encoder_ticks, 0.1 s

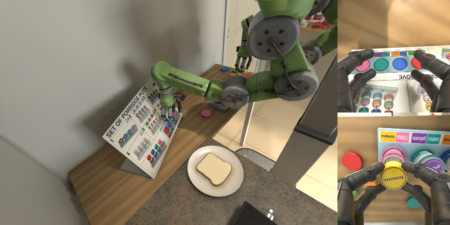R joints 4 -67 90 91 118 150 24, 319 -213 133, 1 0 -100, -1 100 0, 24, tips 19 -20 145, 18 20 146, -18 19 145, -18 -20 146. L joints 24 -33 90 53 118 150 25, 401 338 114, -6 -3 -100, -35 94 0, 60, tips 19 38 146, 18 -38 146, -18 -37 146, -18 38 146. Torso joints 764. Base. Camera -73 696 673, 61 -43 -67, -69 -71 -17
2094,1286,3068,3088,3392,3758,2317,24,19,-20,145,18,20,146,-18,19,145,-18,-20,146,2316,1668,3069,2655,3393,3753,2334,60,19,38,146,18,-38,146,-18,-37,146,-18,38,146,764,0,0,2048

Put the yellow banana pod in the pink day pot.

2093,1290,3062,3086,3393,3755,2320,9,18,-13,143,18,7,142,-18,8,142,-18,-6,141,2316,1667,3069,2655,3393,3753,2334,60,19,38,146,18,-38,147,-18,-37,146,-18,38,146,764,0,0,2048
